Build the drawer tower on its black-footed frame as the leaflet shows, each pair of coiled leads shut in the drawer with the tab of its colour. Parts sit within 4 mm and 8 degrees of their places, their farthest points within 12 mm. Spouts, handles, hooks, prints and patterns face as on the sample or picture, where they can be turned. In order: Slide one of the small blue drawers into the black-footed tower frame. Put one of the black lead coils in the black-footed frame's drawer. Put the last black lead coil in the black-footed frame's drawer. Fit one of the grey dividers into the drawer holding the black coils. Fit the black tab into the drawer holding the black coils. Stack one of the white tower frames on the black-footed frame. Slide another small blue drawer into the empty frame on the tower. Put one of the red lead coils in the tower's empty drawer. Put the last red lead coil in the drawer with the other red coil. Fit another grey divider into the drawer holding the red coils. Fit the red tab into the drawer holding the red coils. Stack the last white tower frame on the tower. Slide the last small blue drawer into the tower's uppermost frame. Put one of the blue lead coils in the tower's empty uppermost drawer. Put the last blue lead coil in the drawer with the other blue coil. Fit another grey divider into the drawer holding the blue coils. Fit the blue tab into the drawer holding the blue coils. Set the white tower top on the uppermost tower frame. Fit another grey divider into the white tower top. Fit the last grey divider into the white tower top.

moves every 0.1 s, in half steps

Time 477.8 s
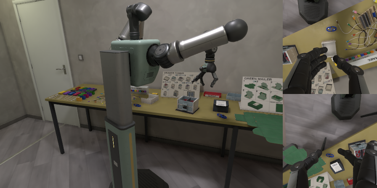C519 R605582529500600500433500574042t500469645i523599632m500529647r477601631e604499454 L494582651500600500433500574015t500517644i523485646m500484646r477485646e499456591

B476569540
B476571541
B476571540
B476572541
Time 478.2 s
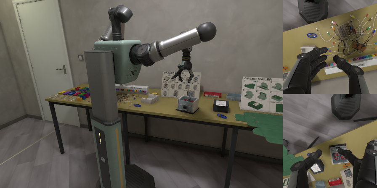C519 R574582560500600500424500566042t500469645i523599632m500529647r477601631e583500485 L449582667500600500424500565015t500517644i523485646m500484646r477485646e462456609

B477570540
B477570540
B477568539
B477566538
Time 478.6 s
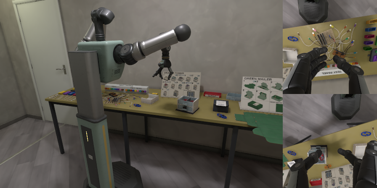C519 R541582587500600500417500556042t500469645i523599632m500529647r477601631e559500513 L404582679500600500417500556015t500517644i523485646m500484646r477485646e424456622

B478565537
L497498497 B479562535
B480559534
B481557533
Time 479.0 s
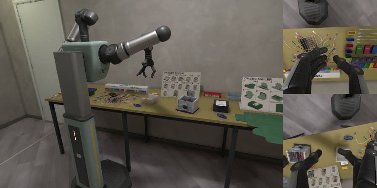C519 R509582607500600500412500547042t500469645i523599632m500529647r477601631e534500536 L363582683500600500411500546015t500517644i523485646m500484646r477485646e388456629

B482554531
B484551529
R499498497 B485547527
B486542524
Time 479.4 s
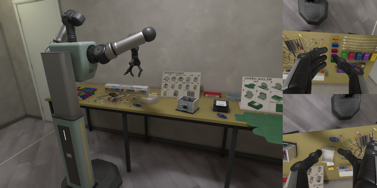C519 R482582621500600500408500539042t500469645i523599632m500529647r477601631e513499553 L330582684500600500408500539015t500517644i523485646m500484646r477485646e359456633

B487539522
B490534519
B491529517
B492524514
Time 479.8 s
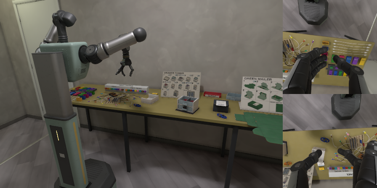C519 R463582628500600500406500534042t500469645i523599632m500529647r477601631e497499563 L308582683500600500406500533015t500517644i523485646m500484646r477485646e338456633

B494520511
B496515508
B497510506
hold
